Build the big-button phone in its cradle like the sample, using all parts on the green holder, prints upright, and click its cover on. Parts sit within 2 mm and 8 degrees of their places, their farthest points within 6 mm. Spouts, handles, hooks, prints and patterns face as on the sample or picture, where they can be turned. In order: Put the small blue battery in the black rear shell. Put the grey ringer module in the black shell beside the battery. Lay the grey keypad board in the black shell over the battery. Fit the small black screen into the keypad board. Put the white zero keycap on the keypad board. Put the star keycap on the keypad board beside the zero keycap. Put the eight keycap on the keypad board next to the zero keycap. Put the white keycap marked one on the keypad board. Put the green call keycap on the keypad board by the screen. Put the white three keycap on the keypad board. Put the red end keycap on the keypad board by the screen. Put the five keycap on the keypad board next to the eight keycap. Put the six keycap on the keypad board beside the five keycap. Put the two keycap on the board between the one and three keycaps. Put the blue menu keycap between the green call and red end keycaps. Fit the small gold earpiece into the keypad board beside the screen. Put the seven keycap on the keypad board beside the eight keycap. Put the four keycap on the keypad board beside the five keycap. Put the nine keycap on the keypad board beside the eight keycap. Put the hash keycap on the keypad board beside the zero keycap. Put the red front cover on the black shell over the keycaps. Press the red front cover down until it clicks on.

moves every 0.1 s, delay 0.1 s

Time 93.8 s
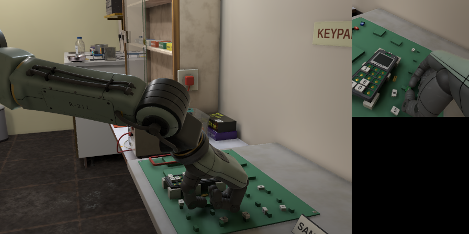C515 R516584397486597522595507529000t522541628i525568630m508552586r487548577e415506389

R501495500m500500496
R501494499t500504498m500500496r500500497
R500495499m500500496r500501497
R500496500
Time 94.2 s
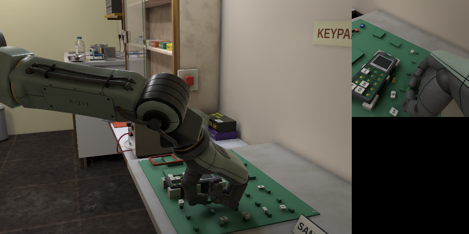C515 R516582397487597522595507529000t522542629i525568631m508551582r487548573e414506389

hold
Ri500496498m500501498r500501498
hold
hold
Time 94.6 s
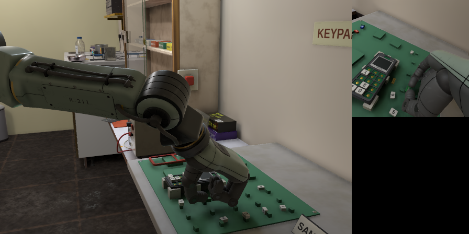C515 R516581397487597522595507529000t522542628i525568631m508552579r486550570e414507390

R499494501500502500500
R498489502500505500500
R497488505500510500500
R496488508500515499500
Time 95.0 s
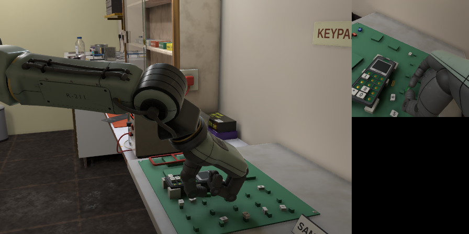C515 R516578398488597523597507524000t522542628i524568631m508553578r486550569e412507390

R495490510500518499500
R495494510500518499500
R495497510500518499500
R495498510500519499500
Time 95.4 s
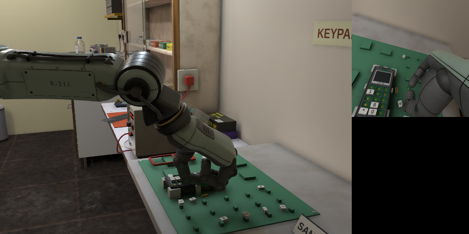C515 R514574402495597525600506497000t522542628i524568631m508553578r486550569e403506391

R495499510500518499500
R496500510500518499500
R495500510501518499500
R495500510500518499500
